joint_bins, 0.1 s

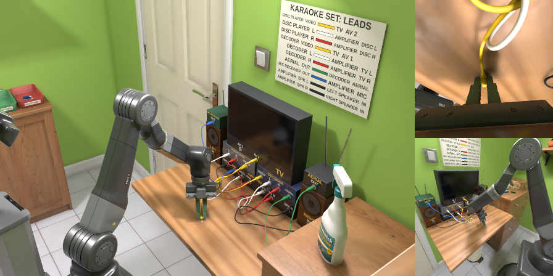R joints -7 41 93 -13 62 150, 492 -58 817, -24 -23 -94, 69 -72 0, 11. Torso joints 365. Base. Camera -393 -850 1822, 66 57 -49, 65 -76 -1

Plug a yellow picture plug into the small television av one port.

128 125 127 127 131 124 1 128 128 128 128
